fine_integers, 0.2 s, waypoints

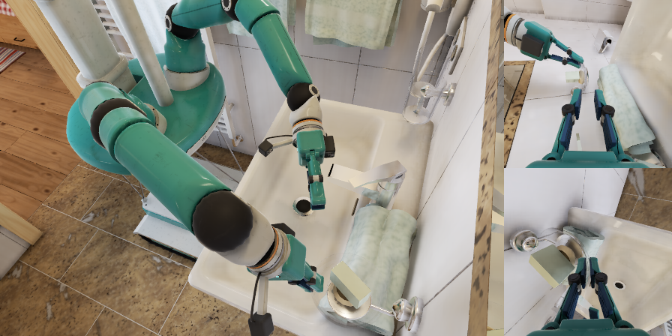R 690 -424 247, 44 15 -88, -86 -20 -47, 6. L 652 -272 250, 42 -87 -24, -8 22 -97, 22. Camera 736 -598 797, -34 51 -79, 90 41 -12
69029,-42446,24657,-21301,16768,-3674,583,65191,-27213,24989,-4812,22129,-17316,2195

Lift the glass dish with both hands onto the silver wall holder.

69185,-42629,24389,-21340,16803,-3677,0,65203,-27242,24970,-4808,22137,-17315,2195
